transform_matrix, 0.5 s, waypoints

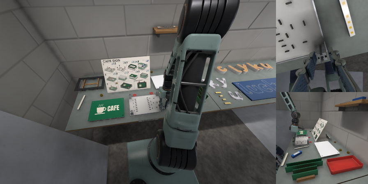R 335 -128 55, -21 1 -98, -1 -100 0, 32. Base. Head -8 50. Camera -4 124 690, 63 -9 -77, -15 -99 0
matrix: 0.978 -0.009 -0.207 0.335 -0.008 -1.000 0.005 -0.128 -0.207 -0.004 -0.978 0.055; gripper: 0.032
base: 0.000 0.000 0.000
head: -0.147 0.880

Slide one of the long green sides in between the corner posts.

matrix: 0.980 -0.008 -0.198 0.336 -0.008 -1.000 0.004 -0.137 -0.198 -0.002 -0.980 0.093
